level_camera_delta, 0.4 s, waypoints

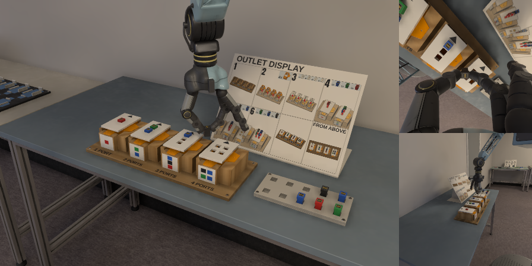R 27 439 906, 5 100 1, 98 -5 22, 15, tips 0 -21 175, 30 100 175, 0 17 178, -30 99 175. Camera 577, 1 46 89, 100 -1 0

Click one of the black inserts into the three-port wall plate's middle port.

R446492523499424501485t500509497i500500500m500487495r500500500
